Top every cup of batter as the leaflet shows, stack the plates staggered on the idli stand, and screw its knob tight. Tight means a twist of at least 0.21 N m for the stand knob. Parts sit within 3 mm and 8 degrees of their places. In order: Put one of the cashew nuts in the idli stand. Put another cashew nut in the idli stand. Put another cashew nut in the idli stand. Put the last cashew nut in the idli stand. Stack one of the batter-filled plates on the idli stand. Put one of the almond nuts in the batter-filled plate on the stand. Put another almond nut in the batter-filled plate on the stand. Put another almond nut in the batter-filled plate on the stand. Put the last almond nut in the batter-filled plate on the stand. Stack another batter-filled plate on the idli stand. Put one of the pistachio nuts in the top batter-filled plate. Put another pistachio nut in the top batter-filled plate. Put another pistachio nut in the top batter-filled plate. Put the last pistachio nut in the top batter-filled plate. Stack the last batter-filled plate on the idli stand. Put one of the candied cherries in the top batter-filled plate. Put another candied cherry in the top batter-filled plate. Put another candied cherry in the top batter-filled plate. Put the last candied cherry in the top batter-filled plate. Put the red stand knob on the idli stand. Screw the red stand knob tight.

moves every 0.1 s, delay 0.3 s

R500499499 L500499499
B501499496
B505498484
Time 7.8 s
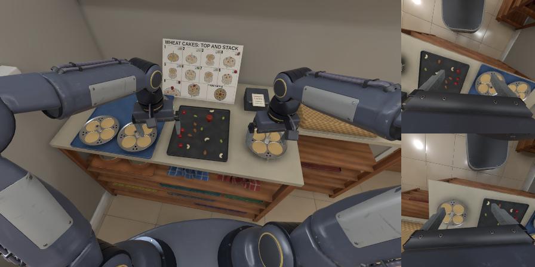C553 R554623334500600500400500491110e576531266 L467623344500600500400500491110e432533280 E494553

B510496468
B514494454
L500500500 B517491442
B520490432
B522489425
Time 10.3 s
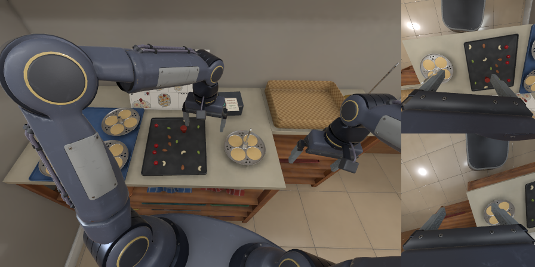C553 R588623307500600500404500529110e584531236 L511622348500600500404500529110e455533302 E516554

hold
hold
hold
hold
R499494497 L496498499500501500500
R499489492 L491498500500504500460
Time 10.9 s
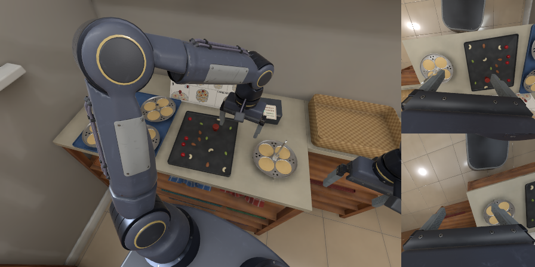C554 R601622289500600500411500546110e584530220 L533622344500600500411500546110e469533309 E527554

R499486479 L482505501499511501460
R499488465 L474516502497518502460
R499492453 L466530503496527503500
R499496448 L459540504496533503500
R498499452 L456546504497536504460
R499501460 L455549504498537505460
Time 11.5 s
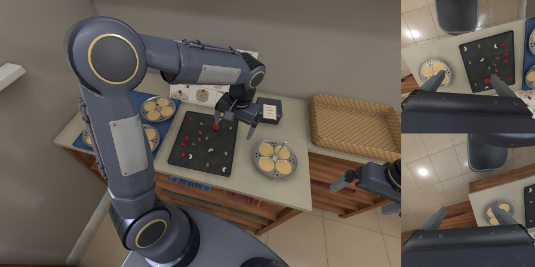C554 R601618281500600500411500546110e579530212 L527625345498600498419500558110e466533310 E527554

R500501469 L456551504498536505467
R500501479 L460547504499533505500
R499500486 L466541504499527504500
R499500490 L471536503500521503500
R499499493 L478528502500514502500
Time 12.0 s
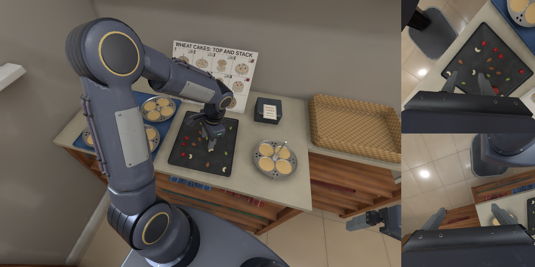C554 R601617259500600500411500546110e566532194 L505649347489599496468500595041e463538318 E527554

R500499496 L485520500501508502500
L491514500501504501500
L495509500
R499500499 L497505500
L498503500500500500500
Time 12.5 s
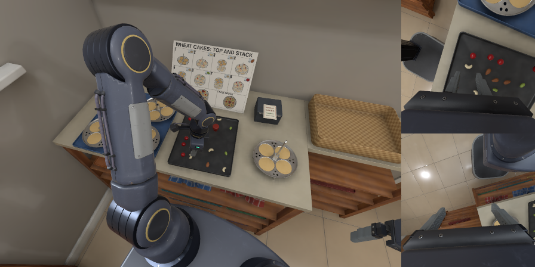C554 R601617255500600500411500546110e563533191 L492666349483599500501500600037e465543326 E527554

hold
hold
hold
hold
hold
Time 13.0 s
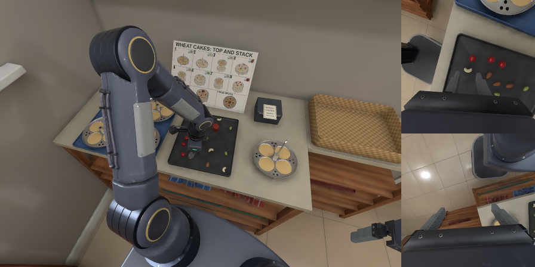C554 R601618255500600500411500546110e563533191 L491669349483598501503500600037e466544327 E527554

R499499498 L499499499
hold
R499499498
L500499499
hold
L500500499
L498505499
L497512499
L496518499
L496521499
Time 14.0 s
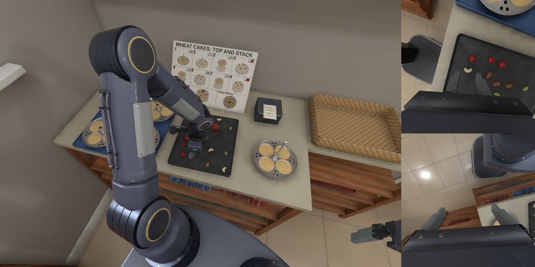C554 R601617254500600500411500546110e563533191 L491669349483598501503500600037e466544327 E527554

L496519499
L497513499500499500500
L499506500
hold
hold
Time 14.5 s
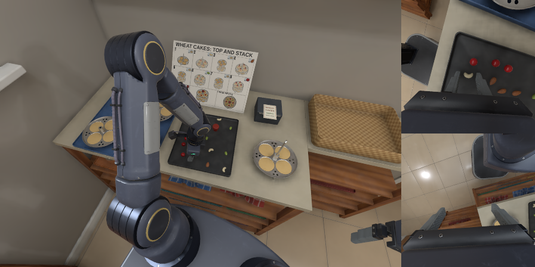C554 R601617254500600500411500546110e563533191 L489677349483598500503500600037e470549332 E527554

L500499499500500500484
hold
hold
hold
hold
L499499499500500500495
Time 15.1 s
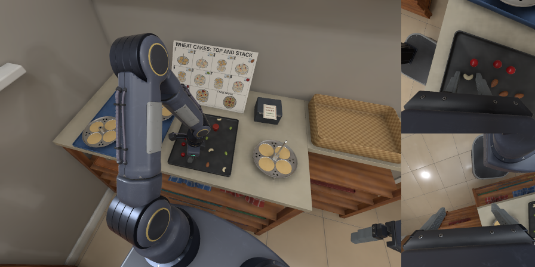C554 R601617254500600500411500546110e563533191 L489679349483598500502500600035e470550333 E527554

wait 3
L500493499
L504486499501501500500
L516476496501502500500
L529471492500503500500
L544469489500504500500
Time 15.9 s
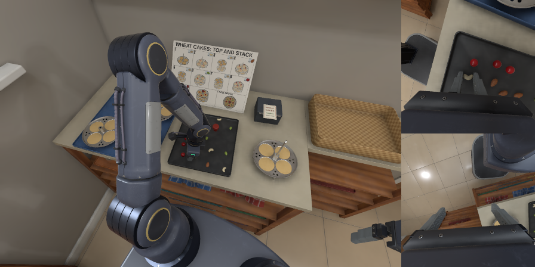C554 R601617254500600500411500546110e563533191 L489677349482598500502500600023e470550333 E527554

L554472488500505500500
L562475486500505500500
L563479486499504500500
L564481485499504499500
L564484486500503499500
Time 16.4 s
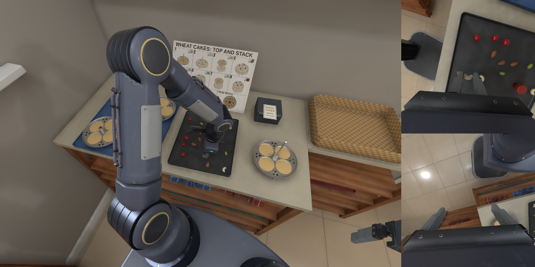C554 R601617254500600500411500546110e563533191 L509663345482598502509499600023e473544326 E527554

L565486486500503499500
L565489487500503500500
L565492488500503500500
L565496488500503500500
L566500489
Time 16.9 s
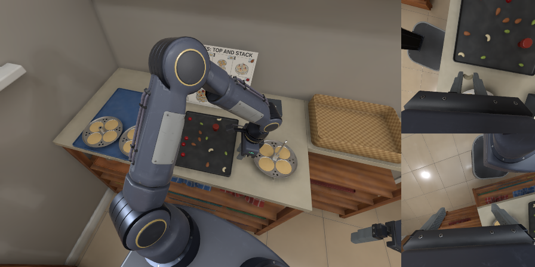C554 R601617254500600500411500546110e562533191 L542655337483598502515500599023e490547324 E527554

L563506491501502499500
L557515494
L548523497
L532528501500501499500
L517528504
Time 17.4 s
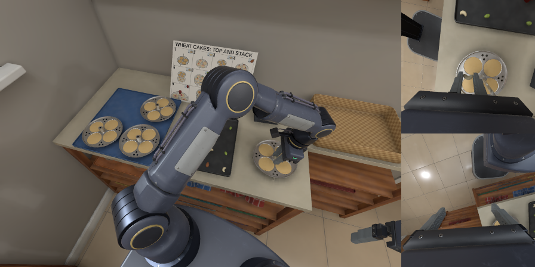C554 R601617254500600500411500546110e562533191 L575655332482598503519500598023e514560321 E527554

L506522506
L501515505
L498509503
L497507501
L498504501
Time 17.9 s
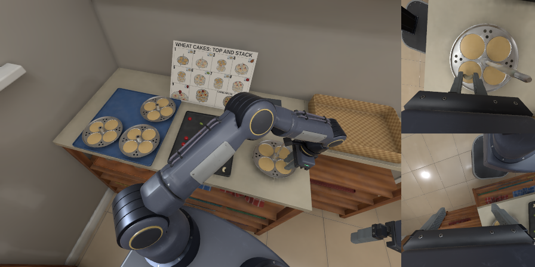C554 R601617254500600500411500546110e562533191 L588668333483598503520500598023e528575319 E527554

hold
hold
hold
hold
hold
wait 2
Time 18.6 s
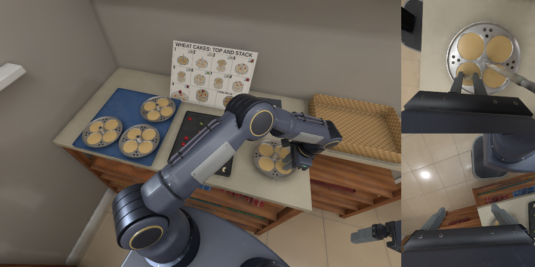C554 R601617254500600500411500546110e562533191 L587670333483598503520500598023e528577319 E527554

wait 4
L498502500
L499505500
L499506500
L499505500500501500510
hold
L498501499
L499500499
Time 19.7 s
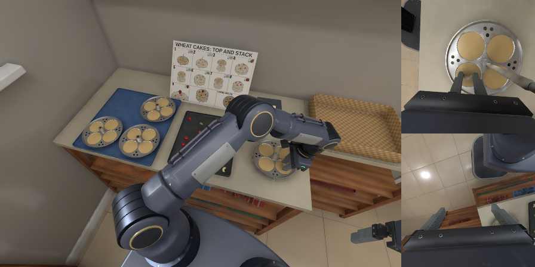C554 R601617254500600500411500546110e562533191 L587672334483598503520500598023e528578319 E527554

hold
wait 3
L499493498
L499484496500499500492e496493501
L497471493500497500500
L490463491500493500500
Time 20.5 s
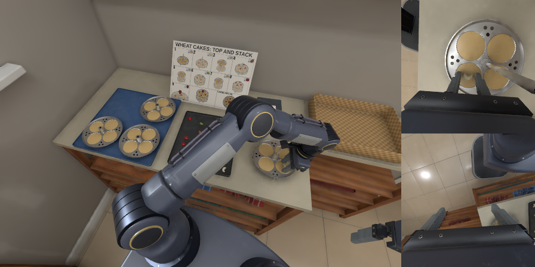C554 R601617254500600500411500546110e562533191 L587673333483598504521500598033e529579320 E527554

L477462491500484500500
L463468493500474500500
L447480498500463500500
L436491501500456500500
L432503504499453500500
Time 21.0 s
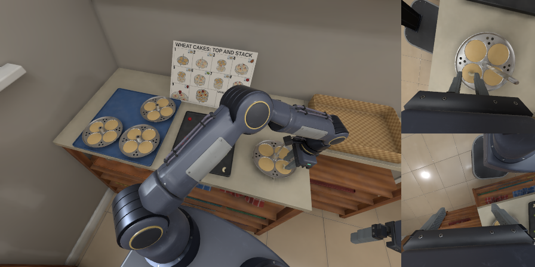C554 R601618254500600500411500546110e562533191 L583660330483598502510500600025e523568319 E527554

L433510504499454500500
L436515505499457500500
L441517505500462500500
L450518505500469501500
L458517504500476501500
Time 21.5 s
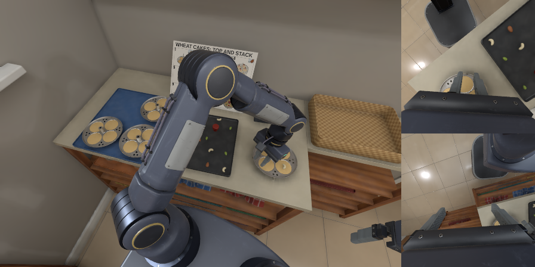C554 R601618254500600500411500546110e562533191 L553657331487599490440500580025e501550322 E527554

L469515503499484500500
L478511502500490500500
L486508502
L491506500500499500500
L495504500
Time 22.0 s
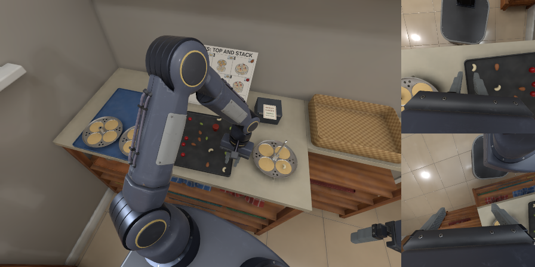C554 R601618254500600500411500546110e563533191 L530666333493598484409500541025e489546324 E527554

L497503499500500500500
hold
hold
hold
L499505499
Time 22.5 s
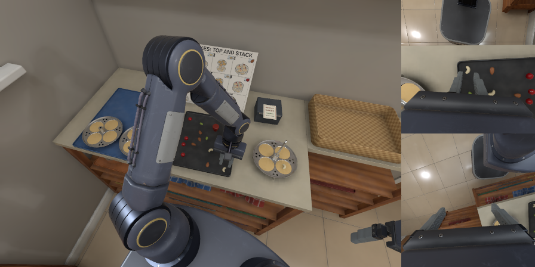C554 R601618254500600500411500546110e563533191 L526669334494598484407500537025e488547325 E527554

L498512497
L497519496
L498521495
L498517496
L499512497
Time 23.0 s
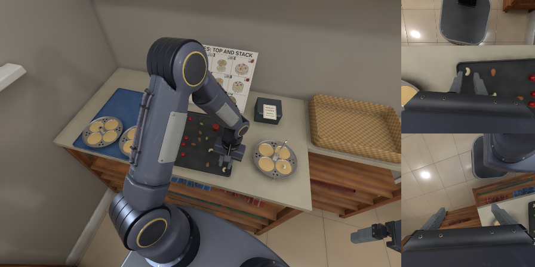C554 R601618254500600500411500546110e563533191 L525672333494598484407500537025e490548326 E527554

L499506499
hold
hold
L500499500500500500484
hold
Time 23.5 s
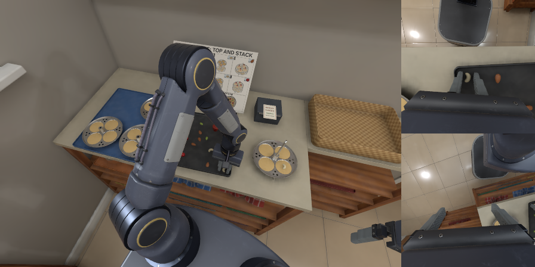C554 R601618254500600500411500546110e562533191 L525679332494598484407500537025e494552329 E527554

hold
hold
hold
hold
L499500499500500500496
L499500499500500500504
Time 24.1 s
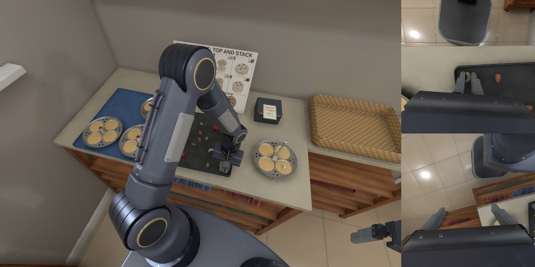C554 R601618254500600500411500546110e562533191 L525679332493598484407500537013e494553329 E527554

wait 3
L501493501
L504485503
L516476511500498499500
L529473520500495500500
L543475529500493500500
L551481533500492500500
L556489533500491500500
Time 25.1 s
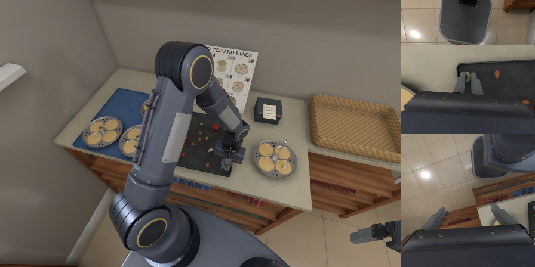C554 R601618254500600500411500546110e562533191 L528674334494598484407500536013e492550327 E527554

L560493533500490500500
L555500526501491499500
L547504519501493499500
L537508509501496499500
L527509503501498499500
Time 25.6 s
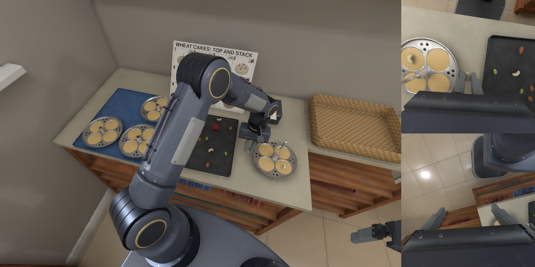C554 R601618254500600500411500546110e562533191 L554666350495598482402499522013e504559329 E527554

L517508498
L509506497500499500500
L504504496
L502502497
hold
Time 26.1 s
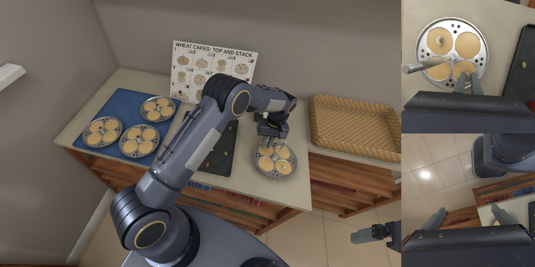C554 R601618254500600500411500546110e562533191 L572669355497599483401500515013e516572329 E527554

hold
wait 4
L499503500500502499500
L499506499500504499500
L498508499500505500500
L499506500500505500510
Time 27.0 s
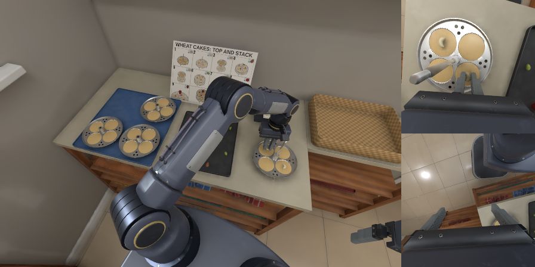C554 R601618254500600500411500546110e562533191 L574670354497598483401500514013e517573329 E527554

L499503500500503500509
hold
hold
hold
hold
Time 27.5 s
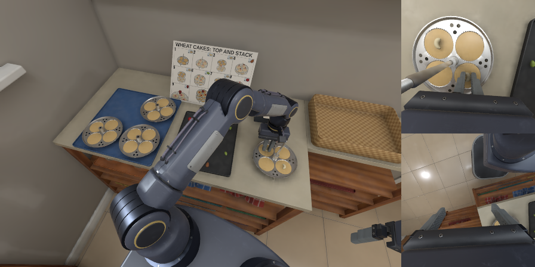C554 R601618254500600500411500546110e562533191 L573674354496598483402500521013e518575330 E527554

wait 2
L497494500
L492488500501500500504
L479484501501501500500
L465485501500503500500
L452488502501511499500
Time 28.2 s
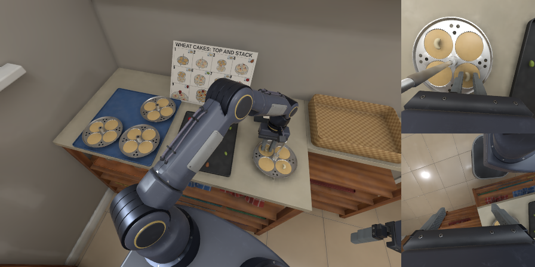C554 R601618254500600500411500546110e562533191 L573672354496598483402500521022e517575330 E527554

L444492502504522499500e461470504
L437495502506534498500e456470503
L435497503506540497500
L435498503505542496500
L440500502504538496500
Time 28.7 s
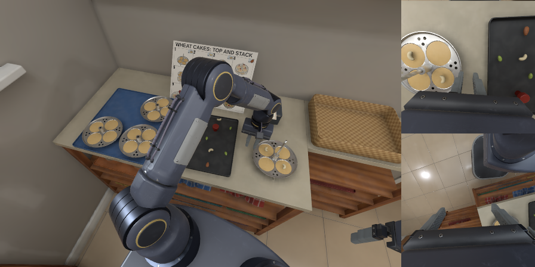C554 R601617254500600500411500546110e562533191 L552667355495599488409500542022e504561331 E527554

L448501501503531496500
L456503501502524497500
L467503501502517498500
L475504501501510498500
L484503501500504499500
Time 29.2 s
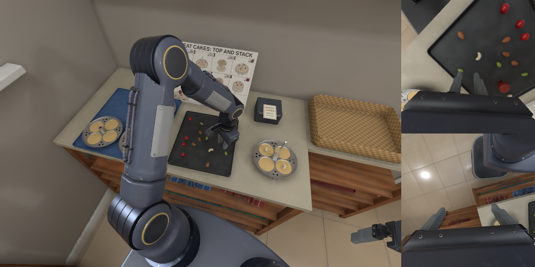C554 R601617254500600500411500546110e563533191 L522667357498600499453500588026e480550331 E527554

L489503500500501500500
L494503500
L496502499
L498501499
L499500499500500500500
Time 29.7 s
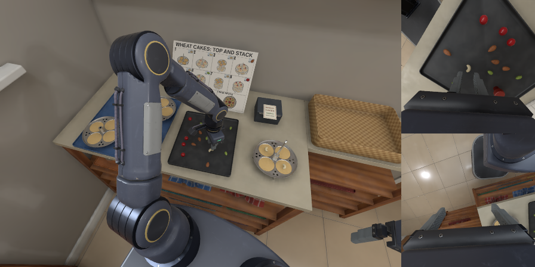C554 R601617254500600500411500546110e563533191 L513669357500600500465500594026e471548331 E527554

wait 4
L501499499
hold
hold
hold
L499506500
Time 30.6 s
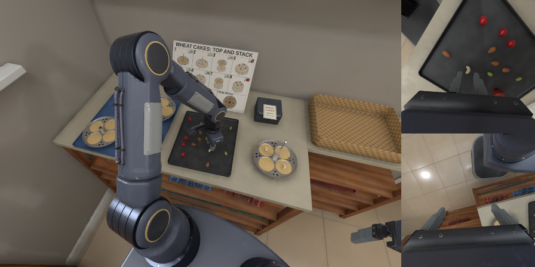C554 R601617254500600500411500546110e563533191 L512669357500600500465500594026e471549332 E527554

L500513500
L500519500500501500500
L500520500
L500518499
L500513499
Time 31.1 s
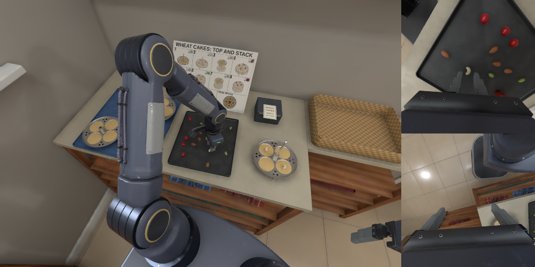C554 R601617254500600500411500546110e563533191 L513673357500600500465500594026e473550333 E527554

L500506499
hold
hold
L499499500500500500484
hold
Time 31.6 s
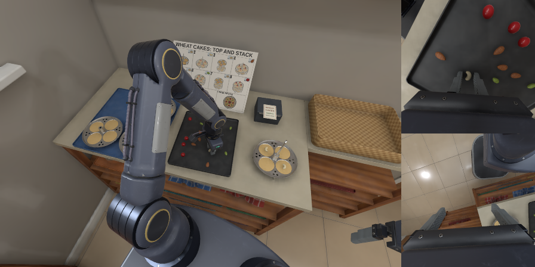C554 R601617254500600500411500546110e562533191 L513680357500600500466500594026e477555337 E527554

hold
hold
L500500499500500500496
hold
L500499499500500500496
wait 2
L501493499
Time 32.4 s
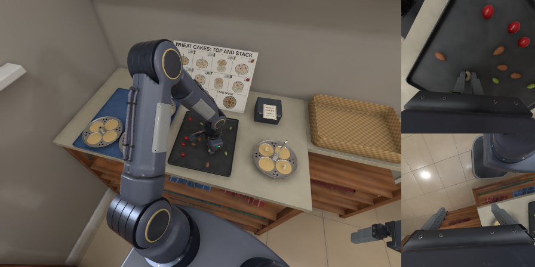C554 R601617254500600500411500546110e562533191 L513680357500600500466500594013e477555337 E527554

L504485499
L515473499500501500500
L528466500500502500500
L544464500500504500500
L556467500500505500500
L563473499500507500500
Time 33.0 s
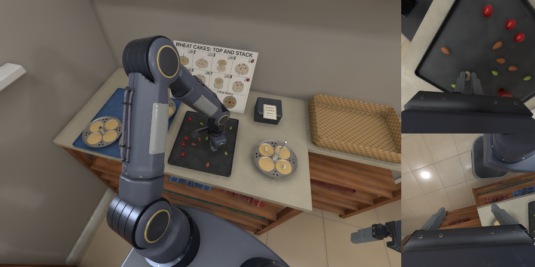C554 R601617254500600500411500546110e563533191 L517672357500600500466500594013e476552334 E527554

L566478498500508500500
L567483498500509500500
L567487498501510499500
L568491498501511499500
L567496497500512499500
